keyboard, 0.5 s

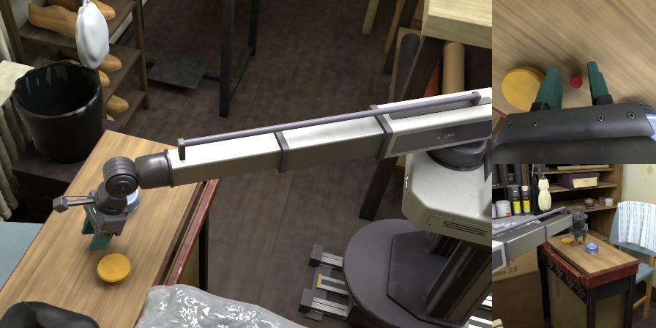R -278 1022 678, -38 90 -22, -51 0 86, 38. Base. Camera 1796, 5 74 67, 100 -6 0

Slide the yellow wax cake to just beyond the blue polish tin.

> r19
